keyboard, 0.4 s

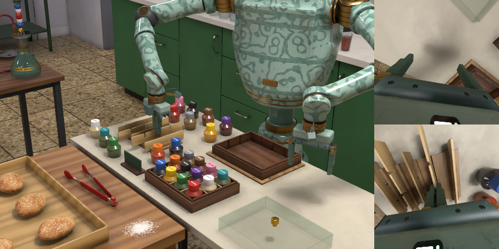R -115 866 1872, -1 100 1, 62 1 -78, 3. L 370 797 1469, 0 100 0, -86 0 50, 110. Base. Camera 916, 0 41 91, 100 0 0

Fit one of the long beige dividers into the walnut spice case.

R> d38 r61 s12 q11 x3
